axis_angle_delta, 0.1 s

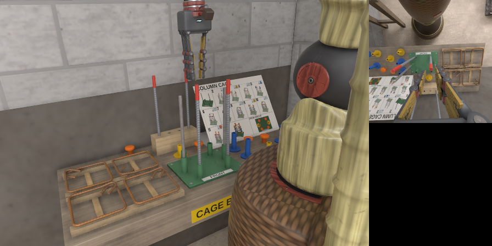R 434 -175 387, 1 0 -100, 42 91 0, 27. Base. Camera -25 481 518, 58 -74 -35, -80 -60 -5

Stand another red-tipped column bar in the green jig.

position: 3.0 -3.2 4.2; rotation: 0.57 0.81 -0.16 0.3
base: 0.0 0.0 0.0
